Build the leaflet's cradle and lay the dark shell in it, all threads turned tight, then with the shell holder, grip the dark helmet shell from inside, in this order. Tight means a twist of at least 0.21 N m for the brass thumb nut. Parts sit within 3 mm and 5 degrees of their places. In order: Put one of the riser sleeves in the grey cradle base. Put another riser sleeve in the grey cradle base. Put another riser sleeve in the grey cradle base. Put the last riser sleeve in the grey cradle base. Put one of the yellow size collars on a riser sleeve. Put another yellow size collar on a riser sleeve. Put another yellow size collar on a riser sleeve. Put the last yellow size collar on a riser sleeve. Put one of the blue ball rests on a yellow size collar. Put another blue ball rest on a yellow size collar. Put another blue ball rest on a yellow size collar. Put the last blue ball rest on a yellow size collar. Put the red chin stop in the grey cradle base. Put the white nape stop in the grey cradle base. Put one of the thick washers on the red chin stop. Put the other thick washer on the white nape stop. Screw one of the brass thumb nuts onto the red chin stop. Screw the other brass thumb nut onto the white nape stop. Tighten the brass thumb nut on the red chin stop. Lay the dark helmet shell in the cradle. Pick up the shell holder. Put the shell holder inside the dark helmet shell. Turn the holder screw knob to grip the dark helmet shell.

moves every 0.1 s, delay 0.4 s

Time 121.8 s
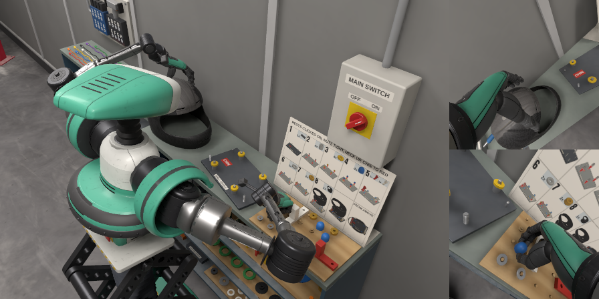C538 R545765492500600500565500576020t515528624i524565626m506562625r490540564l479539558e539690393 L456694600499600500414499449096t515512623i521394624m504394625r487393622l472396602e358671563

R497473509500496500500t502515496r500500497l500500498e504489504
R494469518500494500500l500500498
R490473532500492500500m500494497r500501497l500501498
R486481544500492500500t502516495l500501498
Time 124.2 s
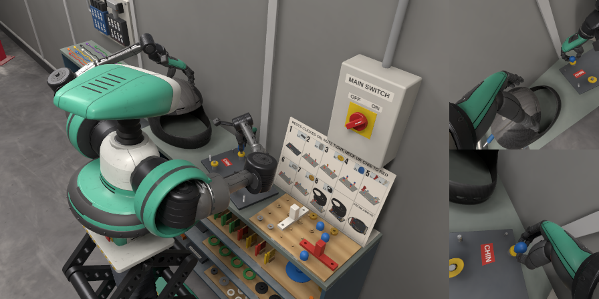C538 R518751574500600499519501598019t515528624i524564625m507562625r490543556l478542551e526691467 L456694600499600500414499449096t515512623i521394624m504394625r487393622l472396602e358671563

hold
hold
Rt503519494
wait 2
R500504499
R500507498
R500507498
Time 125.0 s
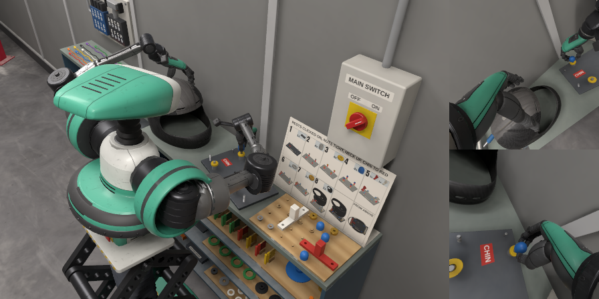C538 R518751574500600500519500598019t515528624i524564626m507562625r490543556l478542551e526691467 L456694600499600500414499449096t515512623i521394624m504394625r487393622l472396602e358671563

R500505499
R500504500
R500504500
R500504500
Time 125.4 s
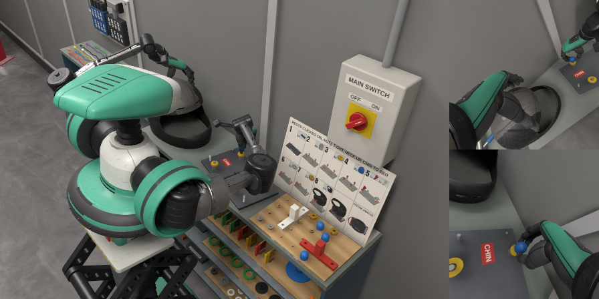C538 R518753574500600499519500598019t515529624i524564626m507562625r490543556l478542551e526692467 L456694600499600500414499449096t515512623i521394624m504394625r487393622l472396602e358671563

R500504500
hold
hold
hold
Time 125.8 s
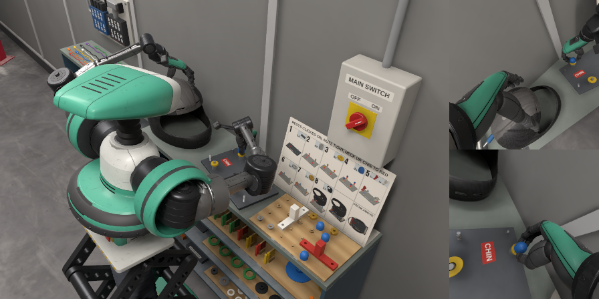C538 R518755574500600499519500598019t515529624i524564626m507562625r490543556l478542551e526693467 L456694600499600500414499449096t515512623i521394624m504394625r487393622l472396602e358671563

hold
R499502499t503523493i498487496m499491497
R499505499t505534485i497481493m499485493r500500501
R500507500t506538482i496479492m499483492
R500508500t506539482i496478492m499482492
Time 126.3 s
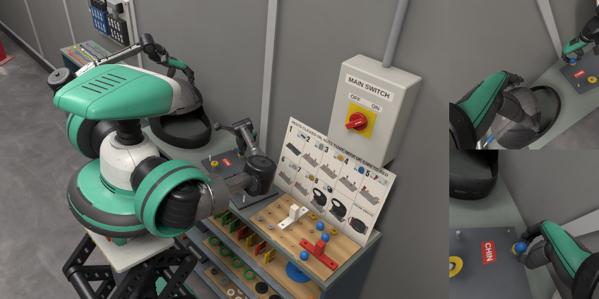C538 R518756574500600499519500598019t515529624i524564626m507562625r490543556l478542551e525693467 L456694600499600500414499449096t515512623i521394624m504394625r487393622l472396602e358671563

R500511500r500500499
R499513499i496477491
Rm500487494
R498510499
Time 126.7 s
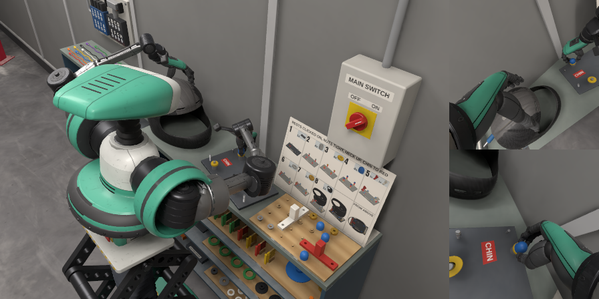C538 R518757574500600500519500598018t515530624i525564625m506561625r490543557l478542551e525694467 L456694600499600500414499449096t515512623i521394624m504394625r487393622l472396602e358671563

hold
Rt511536482i494477491m499489495
hold
hold
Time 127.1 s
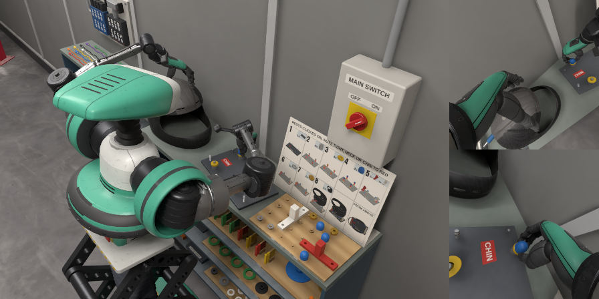C538 R519757574501600501519499598013t512532623i526563625m506557623r490543556l478542551e525694467 L456694600499600500414499449096t515512623i521394624m504394625r487393622l472396602e358671563

hold
hold
R499506499t512536482i496476490m501490496
R499502499
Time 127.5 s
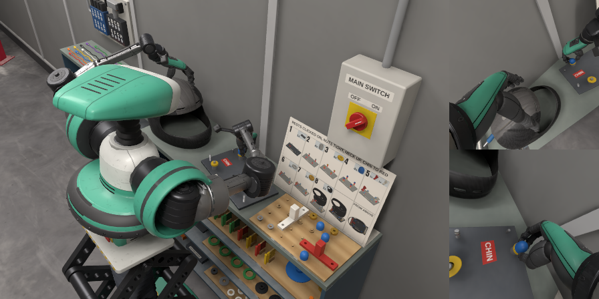C538 R519757574501600501519499598013t511532623i524564625m505557623r490543556l478542551e525695467 L456694600499600500414499449096t515512623i521394624m504394625r487393622l472396602e358671563

R498499500499500500500
R497496500
R497496500t510536482i495474489
hold
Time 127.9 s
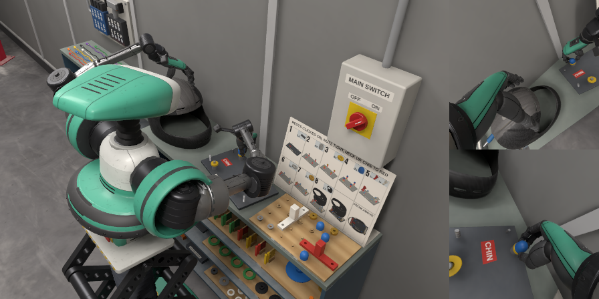C538 R519757574501600500519500598013t513532623i525564626m506557623r490543556l478542551e525694467 L456694600499600500414499449096t515512623i521394624m504394625r487393622l472396602e358671563

hold
hold
R496500501t511535482i491474488m499492496
R496502501
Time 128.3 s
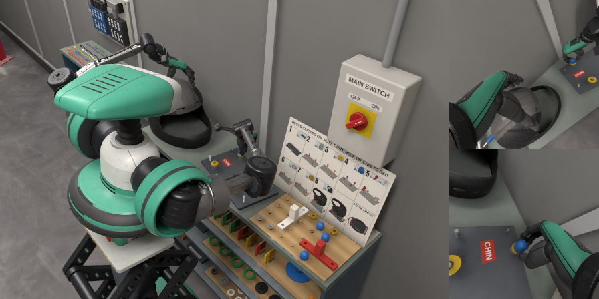C538 R519757573501600500519500598012t514533623i529564626m506556623r490543556l478542551e526694466 L456694600499600500414499449096t515512623i521394624m504394625r487393622l472396602e358671563

R497505500
R496506501t503536482i503472489m501500500
R496507502t497535483m501504502
R496509503
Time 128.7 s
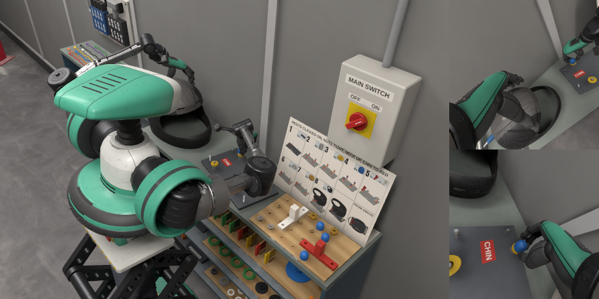C538 R519757573501600499519500598011t520532623i517566625m505551622r490543556l478542551e525694467 L456694600499600500414499449096t515512623i521394624m504394625r487393622l472396602e358671563

R496511503t494534483i504471488
R496512503t496534483i505476492m500495496
hold
hold
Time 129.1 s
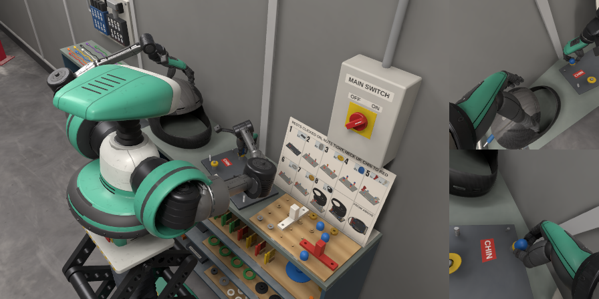C538 R519758573501600500519500598009t525533623i516566625m505549621r490543556l478542551e525695466 L456694600499600500414499449096t515512623i521394624m504394625r487393622l472396602e358671563

hold
R495508502e498499503
R495505502
R495503503
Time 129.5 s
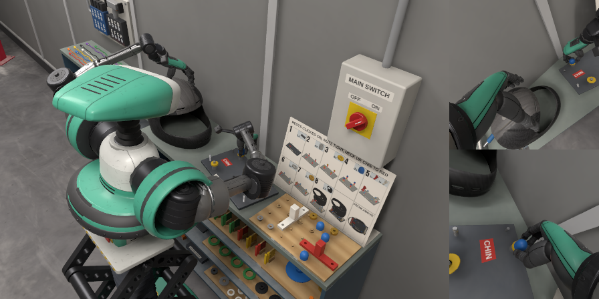C538 R520758573501600501520499598009t525532623i523566626m505547619r490543556l478542551e525695466 L456694599499600501414499449096t515512623i521394624m504394625r487393622l472396602e358671563

R495500503
R495498503
R495496503
R495495503
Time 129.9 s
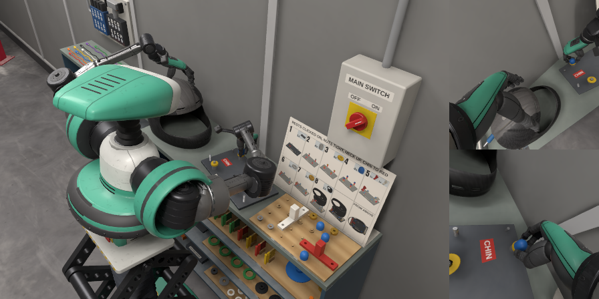C538 R519758573501600500520500598009t523532623i523566626m505547619r490543556l478542551e525694466 L456694600499600500414499449096t515512623i521394624m504394625r487393622l472396602e358671563

Rm501498499
R495496503
hold
hold
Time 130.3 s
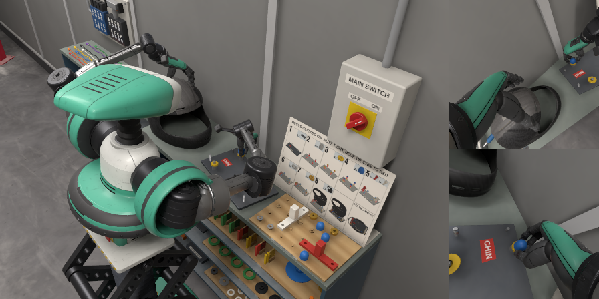C538 R519758573501600499520501598009t522532623i524567626m505546618r490543556l478542551e526694466 L456694600499600500414499449096t515512623i521394624m504394625r487393622l472396602e358671563

Rt499519493i498487496m500499500
Rt501500500i499500500m499500500
Rt500499500i500501500m500501500
Rt500499500i500502500m500502500
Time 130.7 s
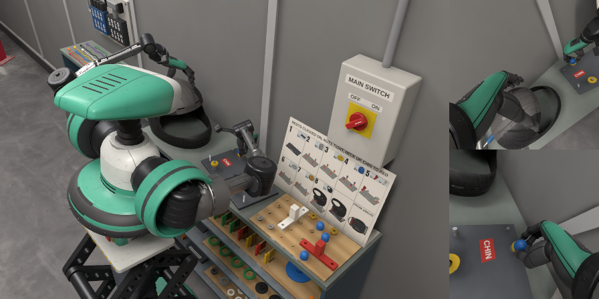C538 R520758573501600499520500598009t522532623i524567626m506547618r490543556l478542551e526694466 L456694600499600500414499449096t515512623i521394624m504394625r487393622l472396602e358671563

Rt500499499i500502499m500504500
Rt500499500i500503500m500504501
Rt497493500i500506500m501519505r500500503l500499503
Rt495492501i500504500m501524507r500499504
